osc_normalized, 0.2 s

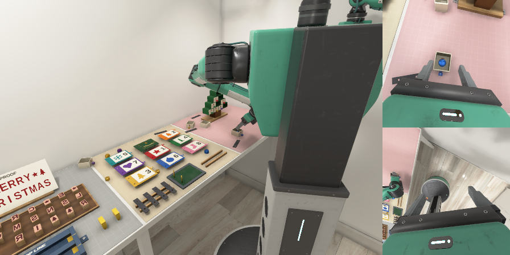R 492 -304 1244, 0 0 -100, 0 -100 0, 110. L 508 153 833, 35 51 -79, 82 -57 0, 66. Base. Camera -631 201 1366, 88 20 -43, 20 -98 -6

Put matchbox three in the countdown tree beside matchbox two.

[0.000, -0.003, 0.000, 0.000, 0.000, 0.000, -1.00, -0.085, -0.032, -0.003, 0.000, 0.000, 0.000, -0.19, 0.000, 0.000, 0.000]
